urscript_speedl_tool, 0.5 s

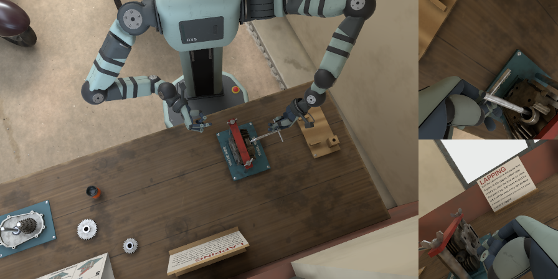R -28 1234 457, 97 17 -16, -16 1 -99, 0, tips 17 37 67, 15 40 104, 5 37 62, -8 34 55. L 190 1209 429, -91 28 -30, -27 -96 -5, 0, tips 12 -52 97, 18 -35 102, 3 -24 94, -9 -37 46. Base. Camera 1335, -2 95 31, 100 2 0

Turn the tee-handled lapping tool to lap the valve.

speedl(in_tool([0.000, 0.001, -0.001, 0.00, 0.00, 0.00]), a=5) # right
rq_move(255) # right
set_thumb([0.000, 0.000, 0.000]) # right
set_index([0.000, 0.000, 0.000]) # right
set_middle([0.000, 0.000, 0.000]) # right
set_ring([0.000, 0.000, 0.000]) # right
speedl(in_tool([0.016, 0.026, 0.000, 0.00, 0.01, -2.18]), a=5) # left
rq_move(255) # left
set_thumb([0.000, 0.000, 0.000]) # left
set_index([0.000, 0.000, 0.000]) # left
set_middle([0.000, 0.000, 0.000]) # left
set_ring([0.000, 0.000, 0.000]) # left
set_base([0.000, 0.000, 0.000])
